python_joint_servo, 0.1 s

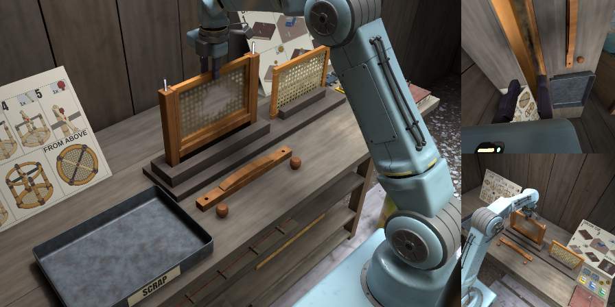R joints 0 32 0 74 -26 88 -116, 630 8 262, 0 1 -100, -100 -1 0, 30. Torso joints 470. Base. Camera -98 618 779, 58 -52 -63, -67 -74 0
arm.servo_j([-0.008, 0.560, 0.006, 1.285, -0.450, 1.544, -2.019])
arm.gripper.move(0.030)
torso.move(0.470)
base.move(0.000, 0.000, 0.000)

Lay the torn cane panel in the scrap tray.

arm.servo_j([-0.008, 0.559, 0.006, 1.283, -0.452, 1.547, -2.020])
arm.gripper.move(0.000)
